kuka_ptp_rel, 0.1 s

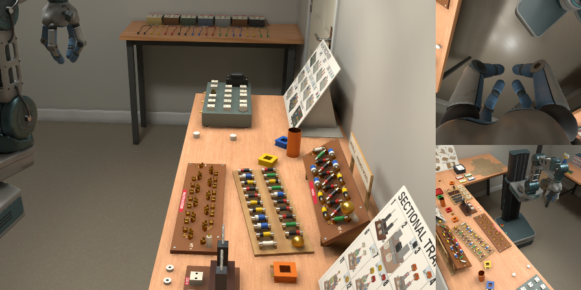R joints 15 -13 -6 88 0 97 -92, 510 -54 368, 0 0 -100, 0 100 0, 30, tips 0 -24 158, 25 0 157, 0 25 157, -25 0 157. Torso joints 581. Base. Camera -805 -849 794, 87 22 -44, 25 -97 1

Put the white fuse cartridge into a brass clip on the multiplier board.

PTP_REL {A1 0.03, A2 -0.01, A3 -0.02, A4 0.01, A5 0.06, A6 0.00, A7 -0.08}
GRIP(30.0)
SET_base({forward 29.8, left -0.8, turn_left -3.45})
